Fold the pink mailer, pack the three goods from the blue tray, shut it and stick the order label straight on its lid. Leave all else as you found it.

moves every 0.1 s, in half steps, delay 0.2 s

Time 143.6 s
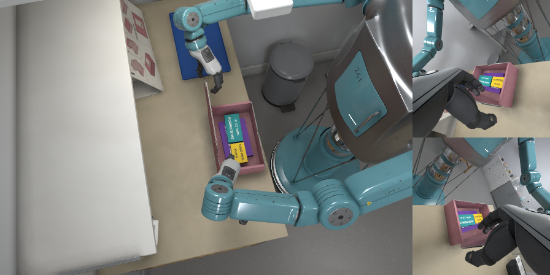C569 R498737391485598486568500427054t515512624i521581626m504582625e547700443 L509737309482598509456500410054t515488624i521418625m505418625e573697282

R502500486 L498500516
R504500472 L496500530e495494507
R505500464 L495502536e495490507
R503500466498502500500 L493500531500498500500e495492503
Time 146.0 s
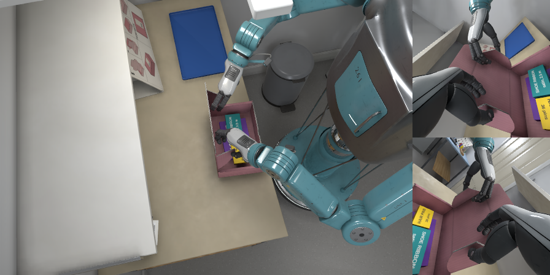C569 R508734370470594484462472412035t515523623i521571624m504575625e567722456 L513735332467594507562527426030t515474623i521431624m504425624e597725274

R491500535504486501500t499481503i500515503m500508502 L504500462496514499500t499521503i501484502m500491502
R486502540506476501500t499480502m500508501 L501502456494524499500t499522502i500486501
R485504534508470499500t499484501i500507501 L495502463492530499500t500517501
R486504524508466501500m500502500 L494502473492534499500t500508500i500497500
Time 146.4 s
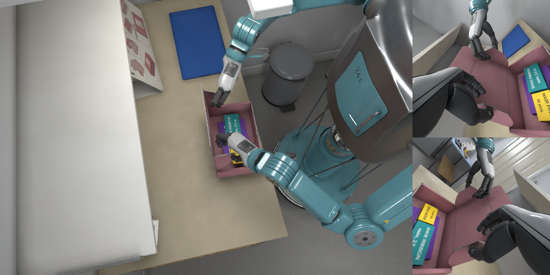C569 R507734375471594483468474409043t515520624i521577625m504579625e567720459 L514734327468594507557525422043t515480624i521424625m504421625e598723271

R487502518508466501500t500498500 L493502479492536499500t500501500
R489498517508468501500i500502499m500502500 L494498483492532499500t500499500i500498500m500498500
R498474512506480501500t500501500i500503499m500503500 L501474490494520499500t500500501i500497500m500497500
R509450505m500502500 L510450498t500501500
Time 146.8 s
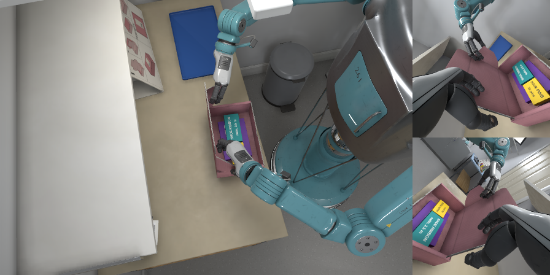C569 R504735380474595482491479403058t515509624i521581626m504582625e564714462 L513735321470595509537520409057t515490624i521419625m504418625e595718267

R516436502i500502500 L514436500
R514438502 L514438502
R508460501 L508460501
hold
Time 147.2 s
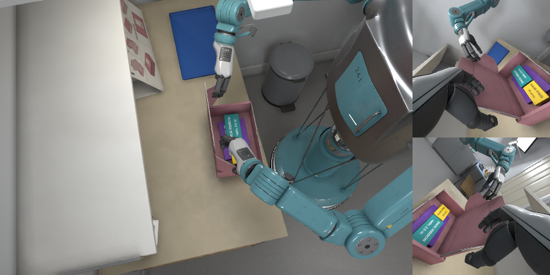C569 R506725381475595482497481402060t515510624i521584625m504584625e561710462 L515725321471595509531519407060t515491624i521416625m504416625e592713266

hold
hold
R521518509494516487500t500506500i500494500m500495500 L503486507503498478500t500493500i500505500m500506500
R542538516488536474500t500511500i500489500m500489500 L508472513507494455500t500488500i500511500m500511500
R553548522484546469500t501505500i500497500m500499500 L511466518506492444500t500495500i500503500m500501500
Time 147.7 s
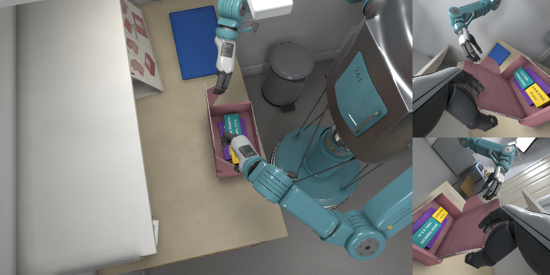C569 R507721381475595482497481402060t515509624i521584625m504584625e559708463 L515721321471595509532519407060t515491624i521416625m504416625e591711265

R553546522482546469500t501514498i500492499m500496499 L511468518502490444500t501486498i500509499m500504499
R550548518482546471500t500502500i500497500m500497500 L511466518500486445500t500499500i500503500m500504500
R549550511480546473500t500503500i500496500 L509464522498482445500t500497500i500505500m500505500
R546550503478546474500i500498501m500496501 L502464527494478448500m500504500
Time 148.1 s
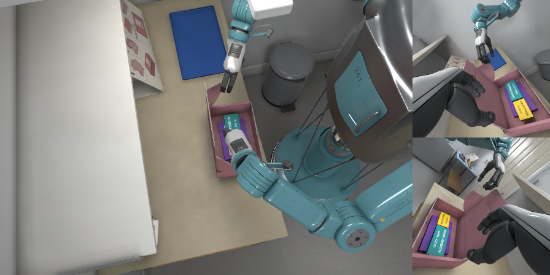C569 R517730385488597478465475410045t515518624i521577625m504579625e571713471 L519716324506599512542509410045t515482624i521423625m504421625e581703270

R541552494476546474500t500507499i500496500m500499500 L493464531491472454500t501490499i500507499m500502499
R537552485473544476500t501518496i500489498m500495499 L481468534489464462500t500500501i500501500m500501500
R534552479473544476500t500499500i501500500m500499500 L469474532488456474500t500495499i500504499m500502499e478450525
R530552476473544478500t500494501i500503500 L461484529487450490500t499504501i500497501m500500501e489462506
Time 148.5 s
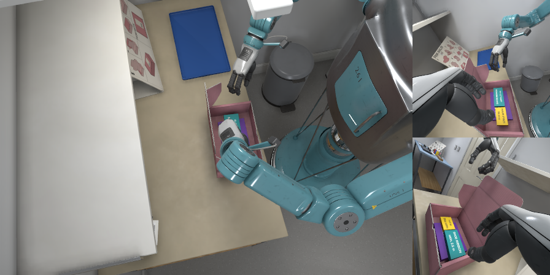C569 R527741385497594465433472431036t515522624i521572625m504574625e585720476 L521708329540591513555487418035t515478624i521428625m504427625e572692279

R530550476471544477500i500506501 L462490523489446504500t500503500
R530550478469544477500 L465494519494446515500
R530550478469542477500 L469494516498448524500i500499500
R530550478469542477500 L474498514500450526500e517536480
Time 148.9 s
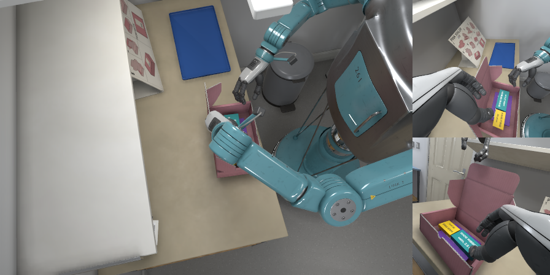C569 R534751380498585447411474462034t515523624i521572625m504572625e602732469 L514704336544588520578475443033t515477624i521429626m504427625e569685282

R527546480471540479500 L476498513504450529500
R518530487482524487500 L478500511505452531500
R507512495495508495500 L478500511507452533500
L478502513509454532500
